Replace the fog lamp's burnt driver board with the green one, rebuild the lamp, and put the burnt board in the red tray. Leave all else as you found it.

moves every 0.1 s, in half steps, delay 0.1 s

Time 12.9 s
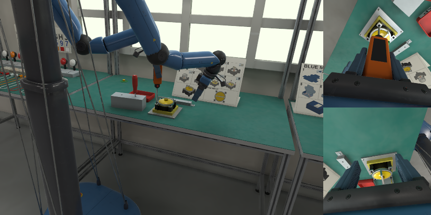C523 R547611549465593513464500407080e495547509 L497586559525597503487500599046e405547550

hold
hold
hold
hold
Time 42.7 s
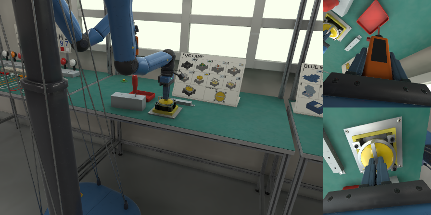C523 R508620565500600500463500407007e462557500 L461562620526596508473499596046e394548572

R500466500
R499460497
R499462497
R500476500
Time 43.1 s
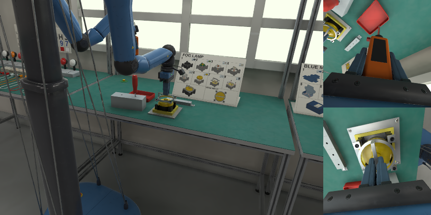C523 R508613565500600500463500407007e462557499 L461562621526596508473499596046e394548572

hold
R500498500
hold
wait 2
R508494497
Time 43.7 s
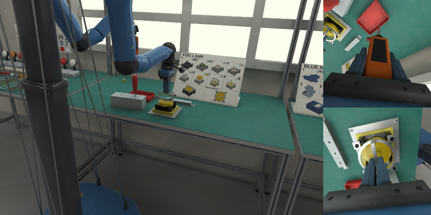C523 R508611565500600500463500407007e462557500 L461562621526596508473499596046e394548572

R521488491
R545488483
R567492476
R583498472
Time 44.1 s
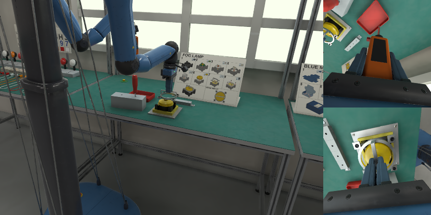C523 R513609563500600500463500407007e464556501 L461561620526596508473499596046e394548572

R593500469500500500500
R596498466
R594498465
R594498465
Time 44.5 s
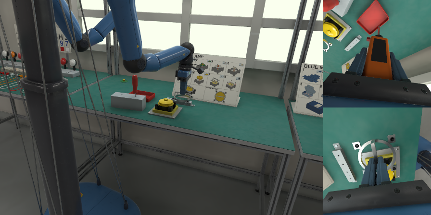C523 R533609556499600500463500407007e472555505 L461562621526596508473499596046e394548572

R596498466
R596498466
R594502467
R583524472
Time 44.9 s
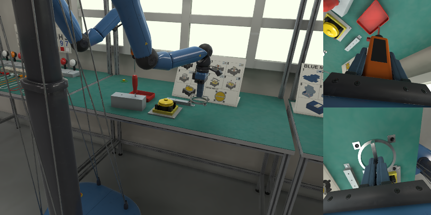C523 R554609548499600500463500407007e485551509 L461561620526596508473499596046e394548572

R571550476
R547570484
R524578492
R508568497
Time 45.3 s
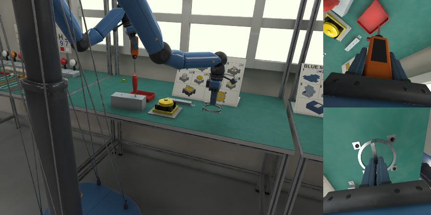C523 R569619543499600500463500407007e498546511 L461562620526596508473499596046e394548572

R501550498
R498532499
R498518499501500498521
R497508501
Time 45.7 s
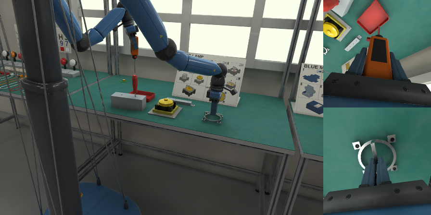C523 R571631542499600500464500407007e503543513 L461562621526596508473499596046e394548572

hold
hold
hold
hold
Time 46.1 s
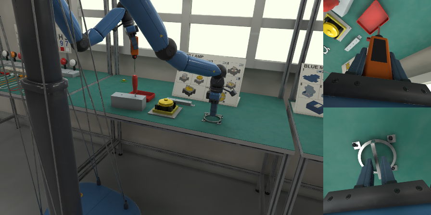C523 R570632542500600500464500407027e503542513 L461561620526596508473499596046e394548572

hold
hold
R501490498
R498476499
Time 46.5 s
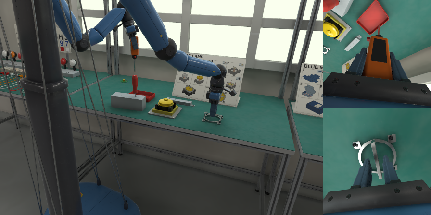C523 R570632542500600500464500407028e503543513 L461562620526596508473499596046e394548572

R486450503
R469432510500500500510
R439444520
R411466531
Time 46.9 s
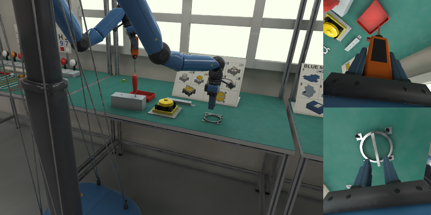C523 R567623543500600500464500407028e496547511 L461562620526596508473499596046e394548572

R399484535
R397492536
R395496535
R395498535
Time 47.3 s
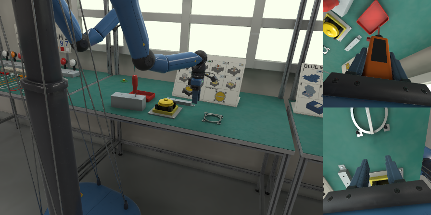C523 R544617552501600500463500407038e480553507 L461562621526596508473499596046e394548572

R395498533
R397496534
R399496535
R404496532
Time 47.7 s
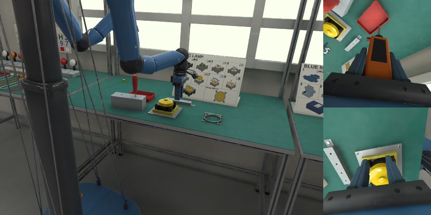C523 R522616560501600500463500407038e467556503 L461562620526596508473499596046e394548572

R426498526
R453498516501498503500
R476500508
R493500502499500502500
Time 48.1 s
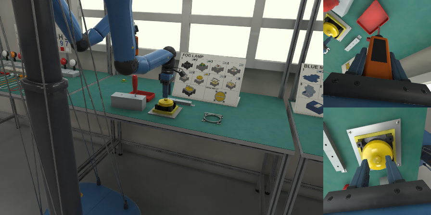C523 R508616565500600500464500407038e462557500 L461561621526596508473499596046e394548572

hold
hold
R500512500
R498526499
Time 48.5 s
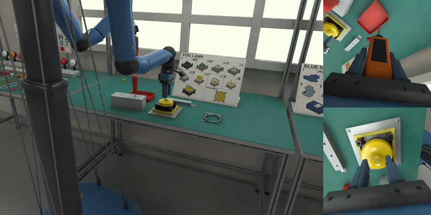C523 R508616565500600500464500407038e462557500 L461562620526596508473499596046e394548572

R498528499
R500522500
hold
R501502498
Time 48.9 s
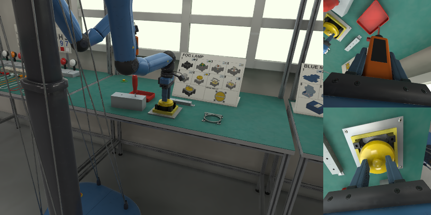C523 R508622565499600500464500407038e462557500 L461562620526596508473499596046e394548572

hold
R498500499500500500462
hold
hold
hold
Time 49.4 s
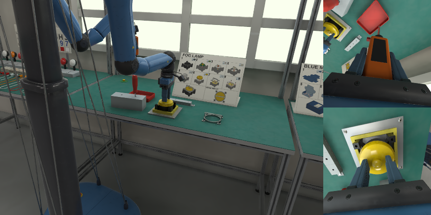C523 R508622565499600500464500407038e462557500 L461561620526596508473499596046e394548572

hold
hold
hold
hold
